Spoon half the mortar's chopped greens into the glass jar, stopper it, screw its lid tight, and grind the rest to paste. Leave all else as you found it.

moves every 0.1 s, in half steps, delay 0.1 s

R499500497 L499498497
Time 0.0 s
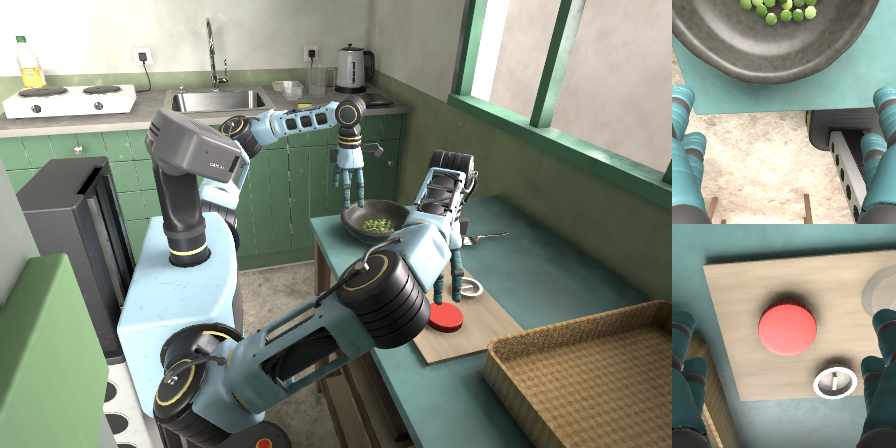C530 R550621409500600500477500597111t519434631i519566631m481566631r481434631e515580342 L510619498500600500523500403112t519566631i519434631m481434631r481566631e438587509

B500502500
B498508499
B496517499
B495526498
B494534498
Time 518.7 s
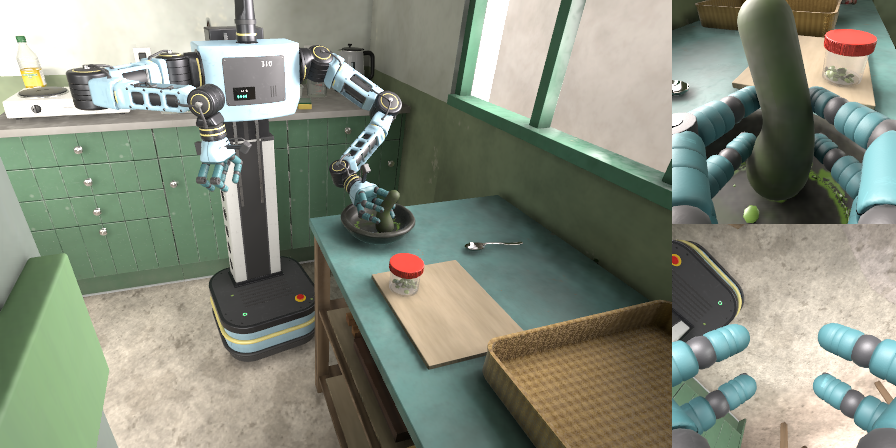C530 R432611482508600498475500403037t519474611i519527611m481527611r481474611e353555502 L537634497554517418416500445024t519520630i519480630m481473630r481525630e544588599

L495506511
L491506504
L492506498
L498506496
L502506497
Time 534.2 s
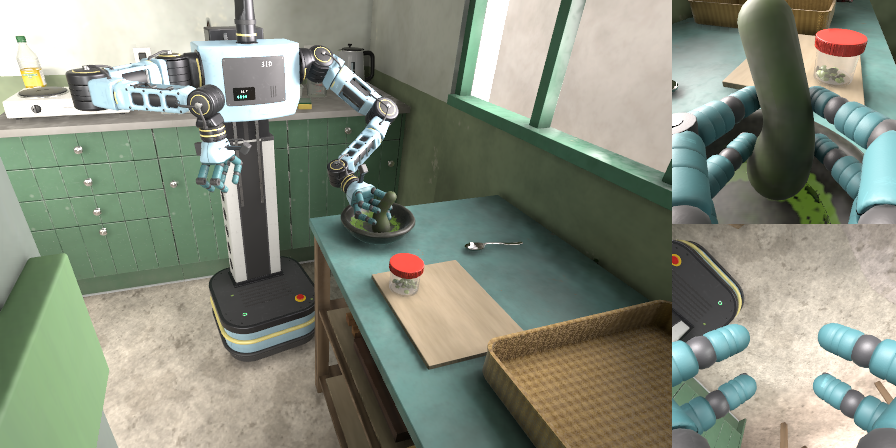C530 R432612482508600498475500403037t519474611i519527611m481527611r481474611e353555502 L535631497554519418416500445025t519520630i519480630m481473630r481526630e543592603

L499408567i498545468m498547473r498454471
L501404571i498545468m498547473r498454471
L503404572i498545468m498547473r498454471
L501412567498500499500i498545468m498547473r498454471
L499438547i498545468m498547473r498454471
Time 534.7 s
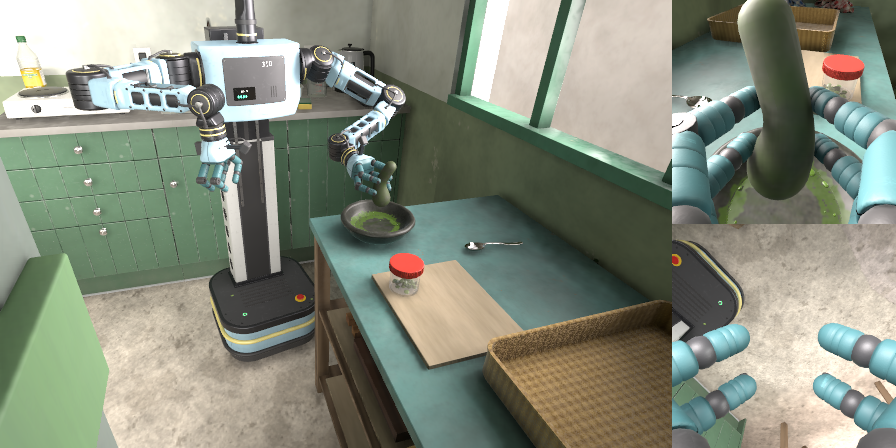C530 R432611482508600498475500403037t519474611i519527611m481527611r481474611e353555502 L534613510554519418416500445024t519520630i519480630m481473630r481526630e550582616

Li498545468m498547473r498454471
L499486509i498545468m498547473r498454471
Li498545468m498547473r498454471
Li498545468m498547473r498454471
L499496502i498545468m498547473r498454471
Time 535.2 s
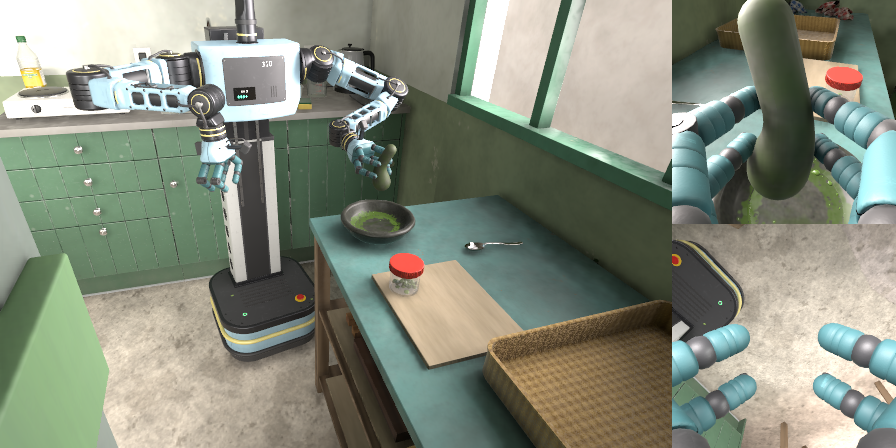C530 R432611482508600498475500403037t519474611i519527611m481527611r481474611e353555502 L535608514554518418416500445024t519520630i519480630m481473630r481526630e551580618

Li498545468m498547473r498454471
Li498545468m498547473r498454471
Li498545468m498547473r498454471
L509498505500492507500i498545468m498547473r498454471
L529502511500478523500i498545468m498547473r498454471
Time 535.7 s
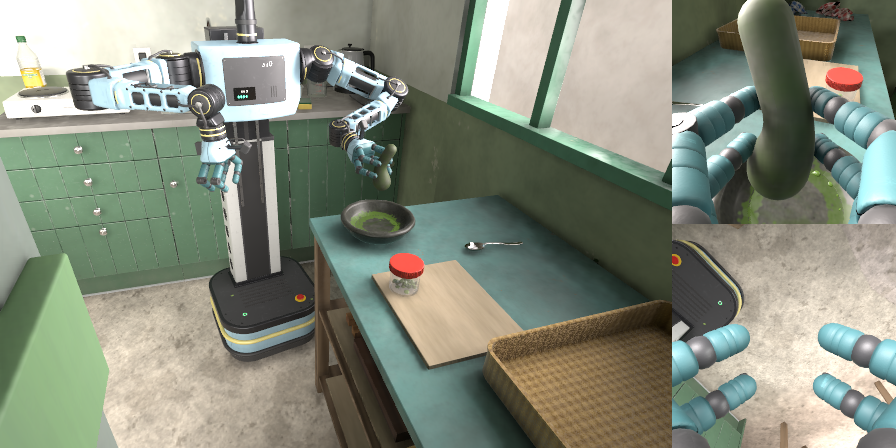C530 R432611482508600498475500403037t519474611i519527611m481527611r481474611e353555502 L535608514554518418416500445024t519520630i519480630m481473630r481526630e551580618

L546506517499462539500i498545468m498547473r498454471
L557508518500454549500i498545468m498547473r498454471
L561508519500450554500i498545468m498547473r498454471
L563506520500450554500i498545468m498547473r498454471
L563506520500450554500i498545468m498547473r498454471
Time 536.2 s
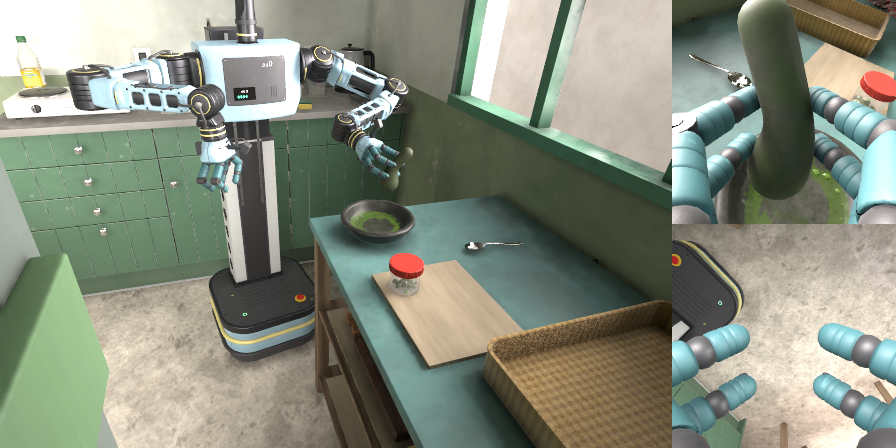C530 R432611482508600498475500403037t519474611i519527611m481527611r481474611e353555502 L547610518567540438443475422024t519520630i519480630m481473630r481525630e551579617

L564506523502450553500i498545468m498547473r498454471
L565506521502450553500i498545468m498547473r498454471
L565506521501450555500i498545468m498547473r498454471
L563506520500450554500i498545468m498547473r498454471
L565506521500450554500i498545468m498547473r498454471
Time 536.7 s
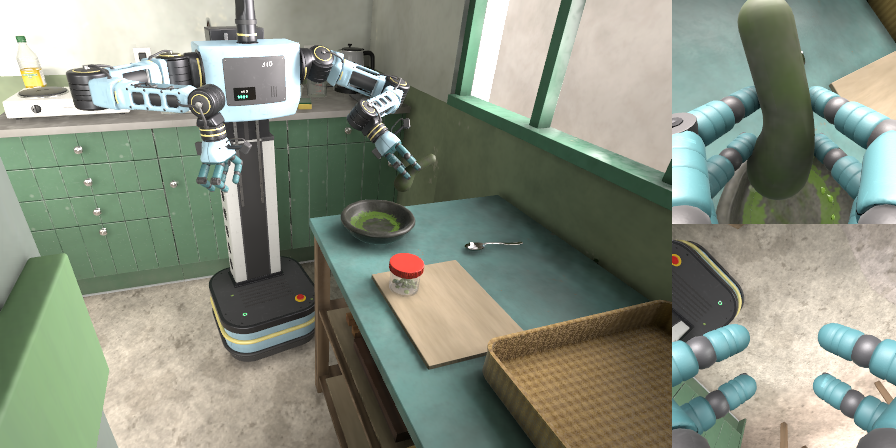C530 R432611482508600498475500403037t519474611i519527611m481527611r481474611e353555502 L560613522565565461484462409024t519520630i519480630m481473630r481525630e552577615

L565506521501450552500i498545468m498547473r498454471
L566506522501450552500i498545467m498547472r498454470
L567506520501450552500i498545467m498547472r498454470
L567506520501452552500i498545468m498547473r498454471
L566506522500452554500i498545468m498547473r498454471
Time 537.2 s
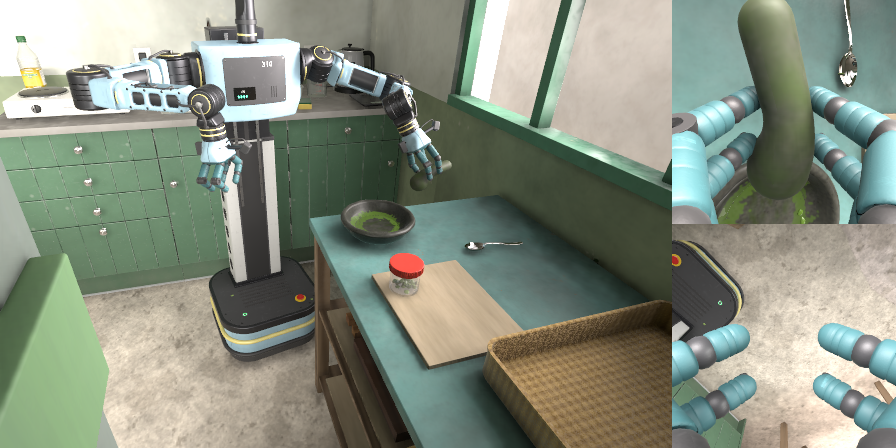C530 R432611482508600498475500403037t519474611i519527611m481527611r481474611e353555502 L576617527541590485537468413024t519520630i519480630m481473630r481525630e552575612

L566506522498452553500i498545467m498547472r498454470
L565510521499450551500i498545467m498547472r498454470
L561514519501450552500i498545467m498547472r498454470
L552524518501456548500i498545467m498547472r498454470
L544538516501464536500i498545467m498547472r498454470
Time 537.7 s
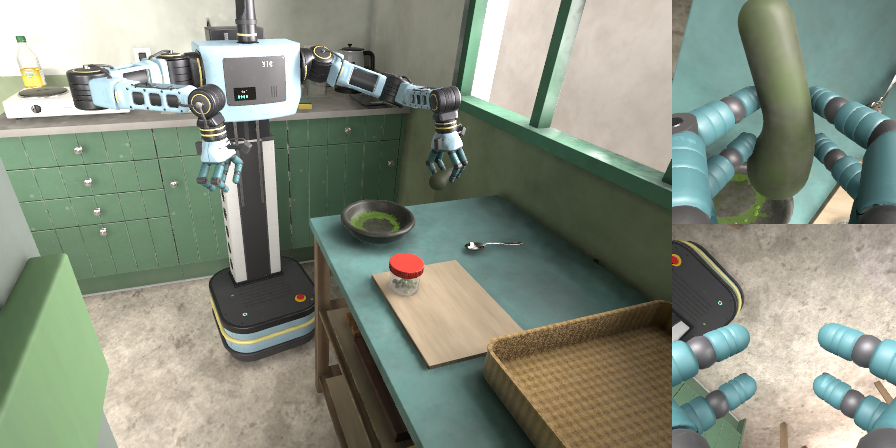C530 R432611482508600498475500403037t519474611i519527611m481527611r481474611e353555502 L589620531509599493572489432024t519520630i519480630m481473630r481526630e551575603

L534556514501476522500i498545467m498547472r498454470
L520576510501488510500i498545467m498547472r498454470
L507590507i498545467m498547472r498454470
L502600504i498545467m498547472r498454470
L501588503i498545467m498547472r498454470
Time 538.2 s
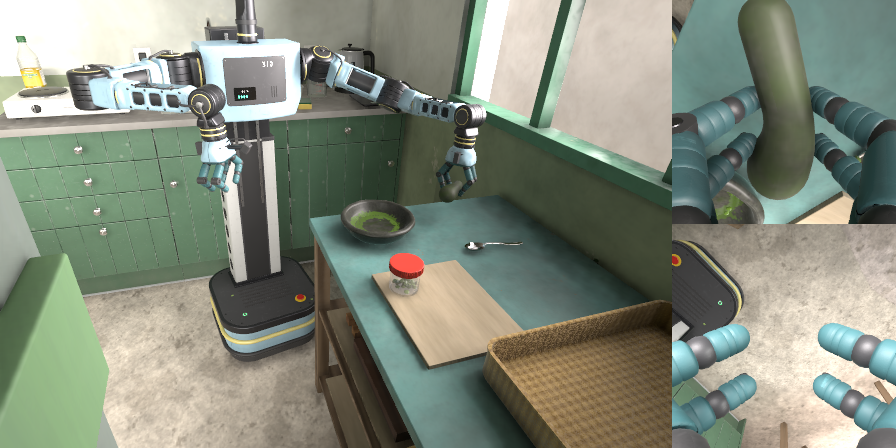C530 R432611482508600498475500403037t519474611i519527611m481527611r481474611e353555502 L594635533495600494582501442024t519520630i519480630m481473630r481526630e548578595

L498554503i498545467m498547472r498454470
Li498545467m498547472r498454470
L496502502i498545467m498547472r498454470
Li498545467m498547472r498454470
Li498545467m498547472r498454470
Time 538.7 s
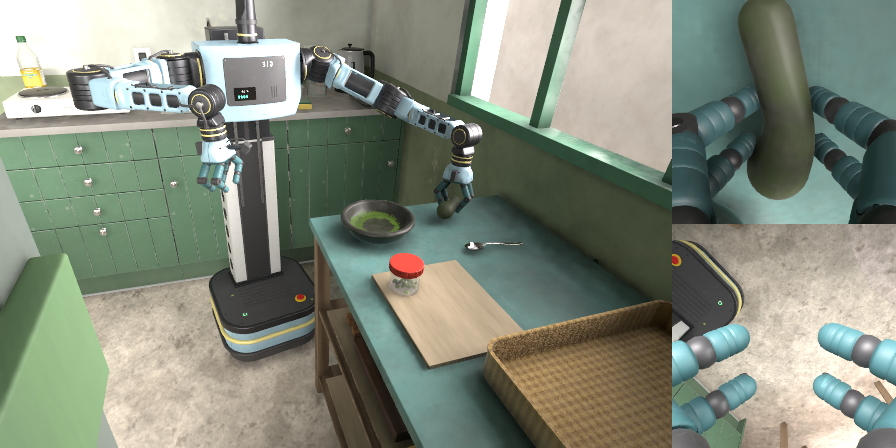C530 R432611482508600498475500403037t519474611i519527611m481527611r481474611e353555502 L595645533496600494581500442024t519520630i519480630m481473630r481526630e546580594

L497496501498500499500i498545467m498547472r498454470
L496500502i498545467m498547472r498454470
L496504502i498545467m498547472r498454470
L496506502i498545467m498547472r498454470
L496508502i498545467m498547472r498454470
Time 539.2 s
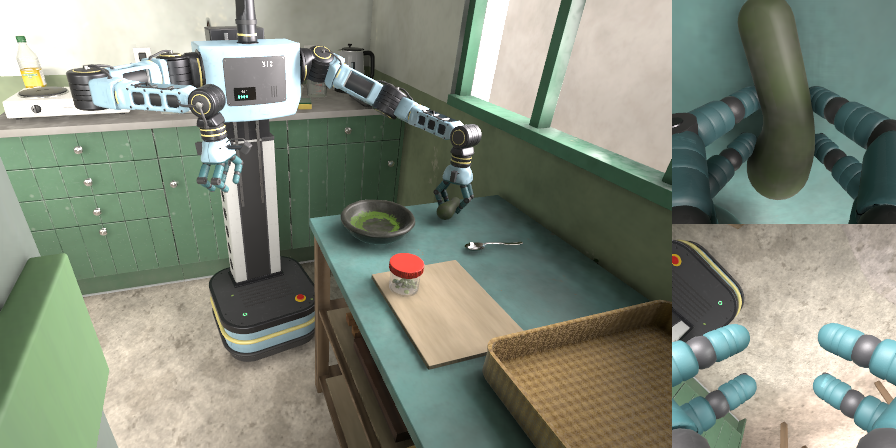C530 R432611482508600498475500403037t519474611i519527611m481527611r481474611e353555502 L594647533496600494581499442024t519520630i519480630m481473630r481526630e546581594

L496508502i498545467m498547472r498454470
L496508502i498545467m498547472r498454470
L496508502i498545467m498547472r498454470
L496508502i498545467m498547472r498454470
L496504502i498545467m498547472r498454470
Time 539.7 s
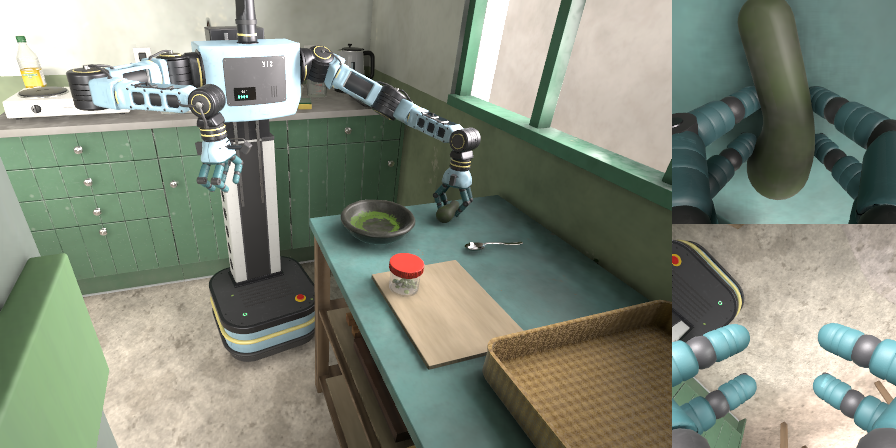C530 R432611482508600498475500403037t519474611i519527611m481527611r481474611e353555502 L594649533496600494581499442024t519520630i519480630m481473630r481526630e545581593

Li498545467m498547472r498454470
Li498545467m498547472r498454470
Li498545467m498547472r498454470
Li498545467m498547472r498454470
L496496502i498545467m498547472r498454470
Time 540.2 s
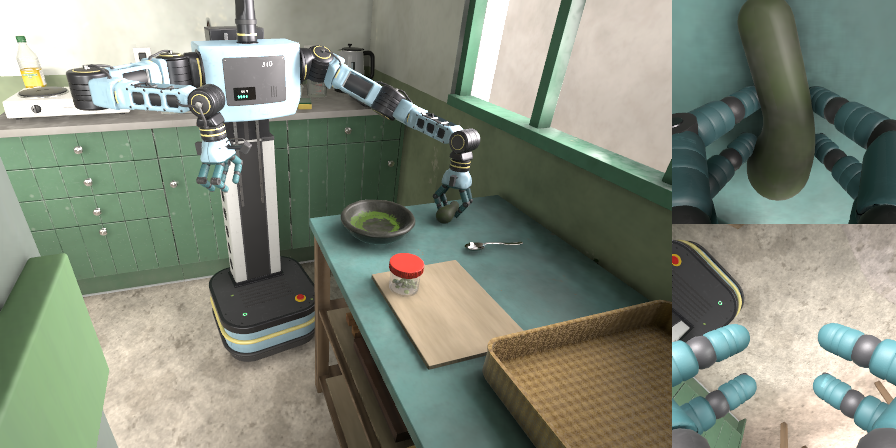C530 R432611482508600498475500403037t519474611i519527611m481527611r481474611e353555502 L594649533496600493581499442024t519520630i519480630m481473630r481526630e545581592

Li498545467m498547472r498454470
Li498545467m498547472r498454470
Li498545467m498547472r498454470
Li498545467m498547472r498454470
Li498545467m498547472r498454470
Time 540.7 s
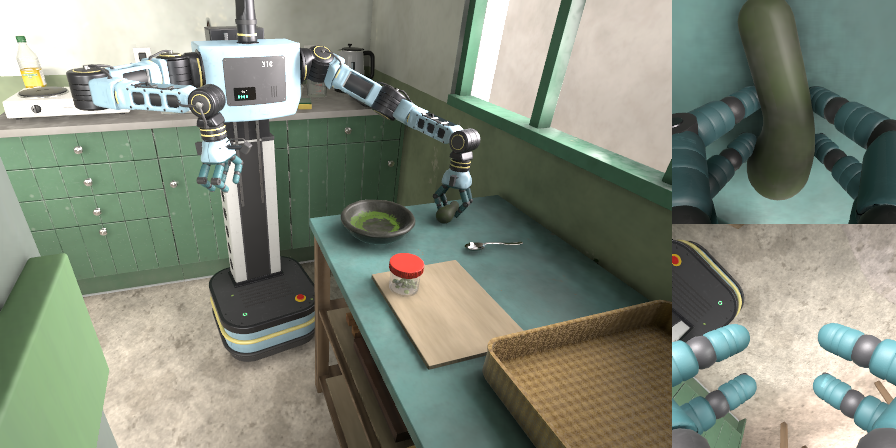C530 R432611482508600498475500403037t519474611i519527611m481527611r481474611e353555502 L594649533496600494581499442024t519520630i519480630m481473630r481526630e545582593

L497498501t500485495i499526488m498527491r499473490
Lt500501500i500501500m500499500r500499500
Lt500502500i500498500m500498500r500502500
Lt500504500i500496500m500496500r500504500
Lt500511500i500487500m500490500r500510500
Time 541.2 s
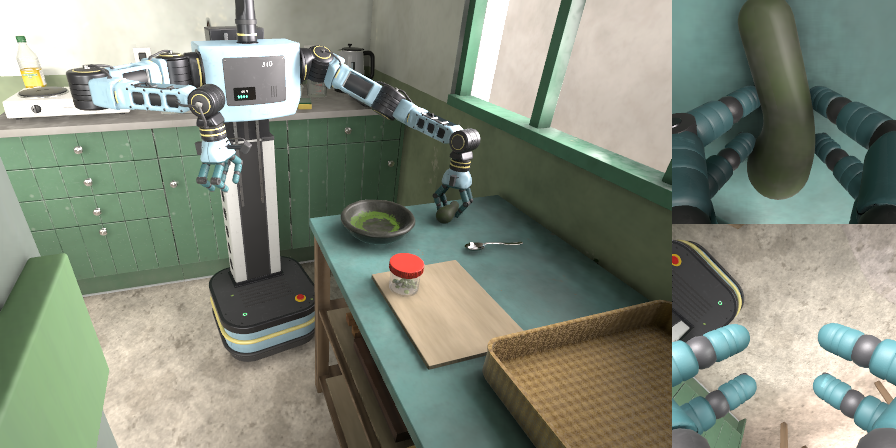C530 R432611482508600498475500403037t519474611i519527611m481527611r481474611e353555502 L594649533496600494581499442030t519523630i519477631m481470630r481529630e545581592

L496498502t500515500i500485500m500487500r500513500
Lt500511500i500489500m500493500r500507500
Lm500500501r500501500
Lt500501500m500503500
Lm500502500
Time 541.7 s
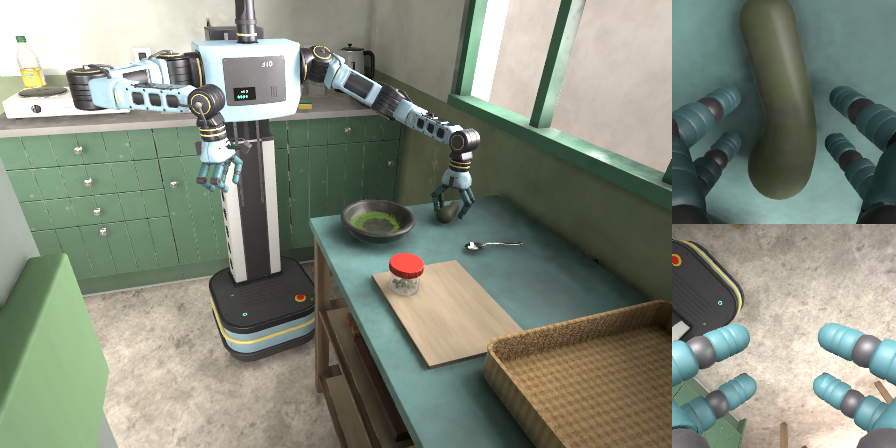C530 R432611482508600498475500403037t519474611i519527611m481527611r481474611e353555502 L594649533496600494581499442058t519537630i519463631m481462631r481538631e545581593

L498484503t500500501m500501500
L497458501
L496430502
L498412503
L498404503
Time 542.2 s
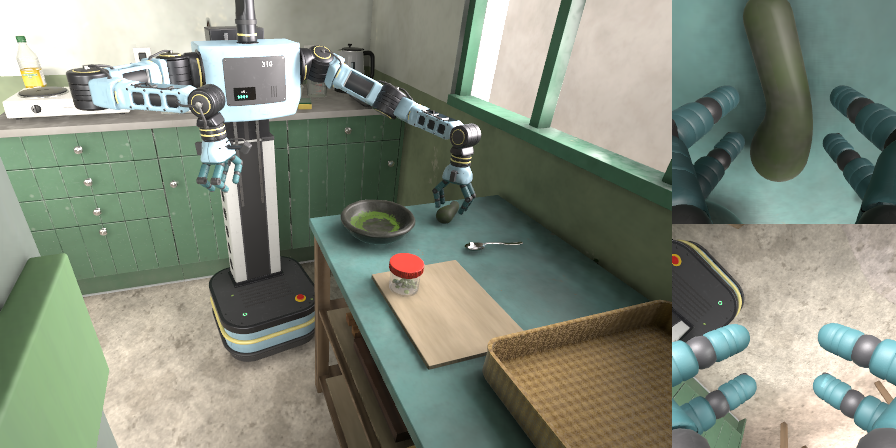C530 R432611482508600498475500403037t519474611i519527611m481527611r481474611e353555502 L594642533497600494581499442058t519537631i519463631m481463631r481537631e547579596

L497402501
L497400501
L497400501
L496418502
L496450502
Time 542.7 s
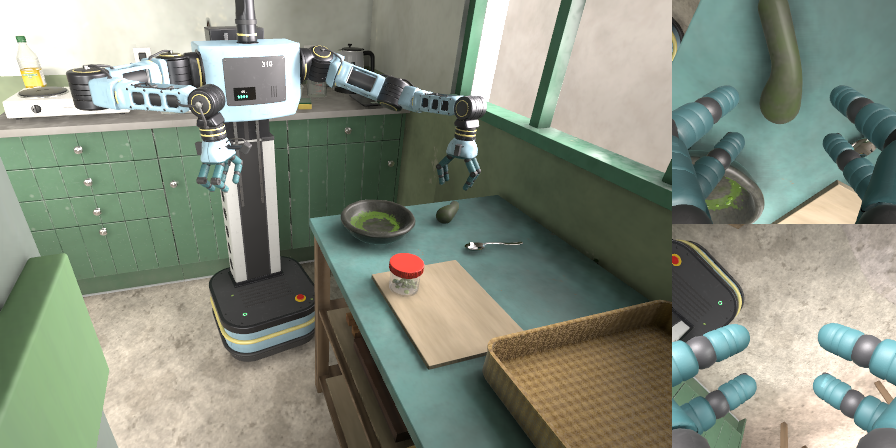C530 R432611482508600498475500403037t519474611i519527611m481527611r481474611e353555502 L594621533497600493581499442058t519537631i519463631m481463631r481537631e550573598

hold
hold
hold
hold
hold
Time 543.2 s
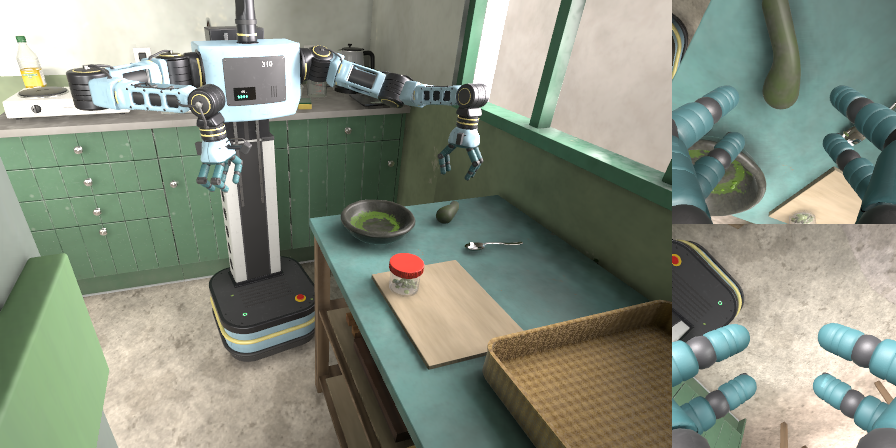C530 R432611482508600498475500403037t519474611i519527611m481527611r481474611e353555502 L594617533496600494581499442058t519537631i519463631m481463631r481537631e550572597

hold
L496496502
hold
hold
hold
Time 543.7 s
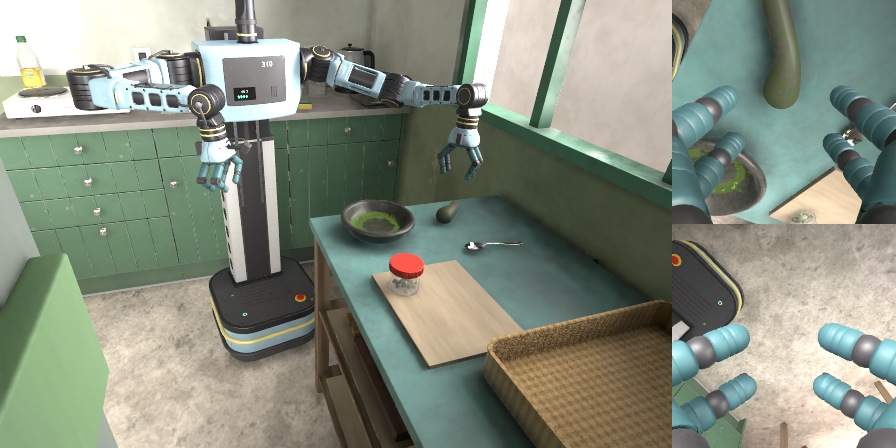C530 R432611482508600498475500403037t519474611i519527611m481527611r481474611e353555502 L594617533496600494581499442058t519537631i519463631m481463631r481537631e550572597

hold
hold
hold
hold
hold
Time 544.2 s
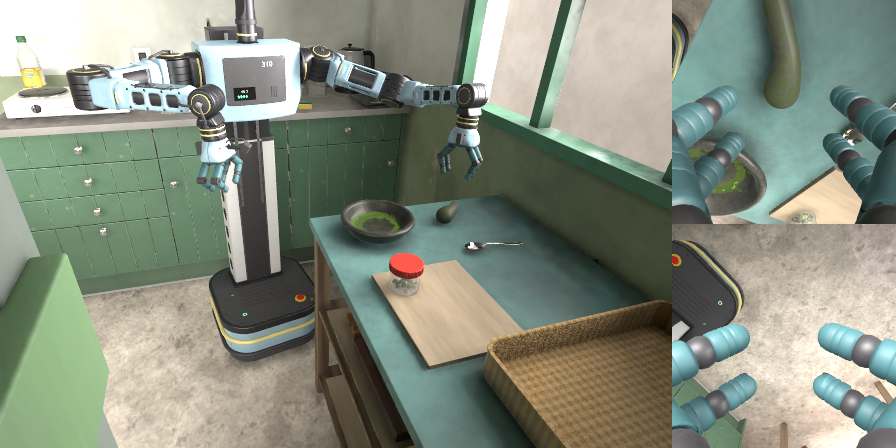C530 R432611482508600498475500403037t519474611i519527611m481527611r481474611e353555502 L594617533496600494581499442058t519537631i519463631m481463631r481537631e550572597

hold
hold
hold
hold
hold
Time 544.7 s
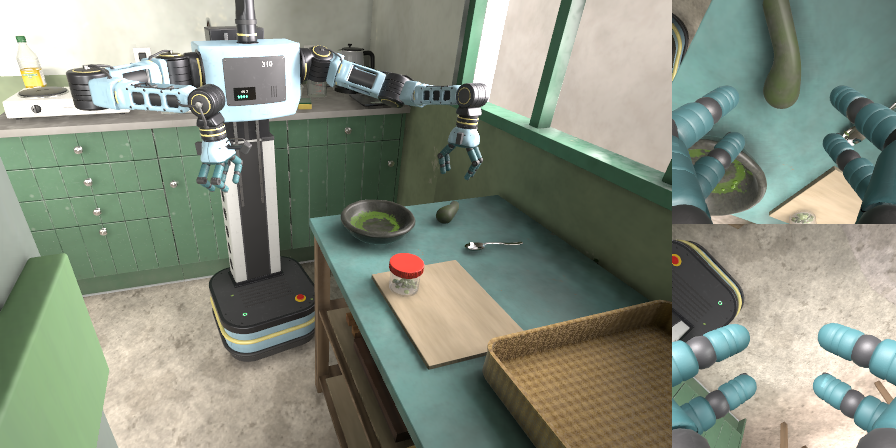C530 R432611482508600498475500403037t519474611i519527611m481527611r481474611e353555502 L594617533496600494581499442058t519537631i519463631m481463631r481537631e550572597

hold
hold
hold
hold
hold
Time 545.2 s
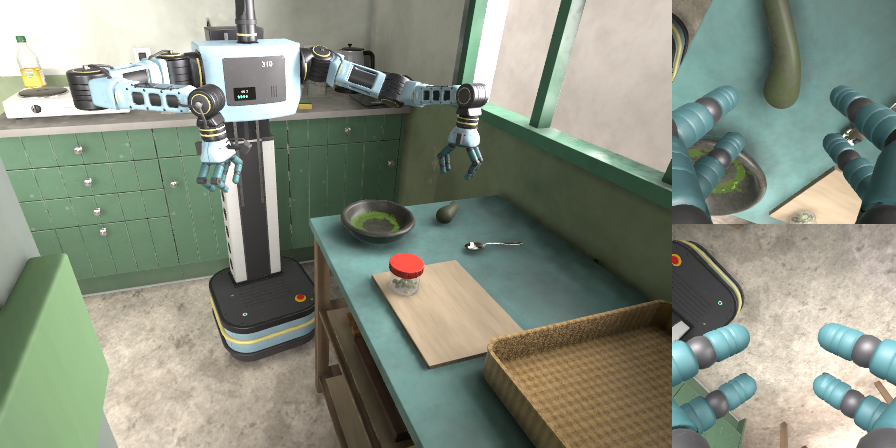C530 R432611482508600498475500403037t519474611i519527611m481527611r481474611e353555502 L594617533496600494581499442058t519537631i519463631m481463631r481537631e550572597

done
